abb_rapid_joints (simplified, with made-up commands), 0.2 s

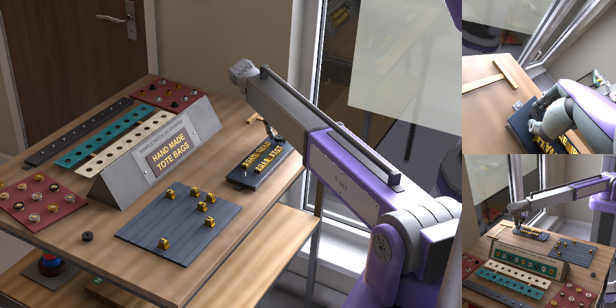R joints 35 88 302 -30 -110 123, 589 -496 44, 0 0 -100, -96 -29 0, 21, tips 16 28 122, 24 64 123, 7 64 124, -7 29 64, -17 31 56. Torso joints 621. Base. Camera -88 932 1021, 42 -72 -55, -86 -51 1
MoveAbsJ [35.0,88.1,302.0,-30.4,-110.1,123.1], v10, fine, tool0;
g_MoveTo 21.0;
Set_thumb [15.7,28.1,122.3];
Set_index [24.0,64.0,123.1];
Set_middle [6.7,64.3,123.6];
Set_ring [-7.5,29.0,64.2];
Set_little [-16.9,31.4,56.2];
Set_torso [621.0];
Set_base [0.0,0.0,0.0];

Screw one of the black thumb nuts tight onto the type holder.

MoveAbsJ [34.2,88.1,280.1,-33.9,-103.9,112.7], v500, fine, tool0;
g_MoveTo 22.1;
Set_thumb [15.5,27.6,122.1];
Set_index [24.2,64.7,123.0];
Set_middle [6.6,64.9,123.4];
Set_ring [-7.4,29.0,65.2];
Set_little [-16.9,30.4,56.2];
Set_base [0.0,-0.1,0.0];
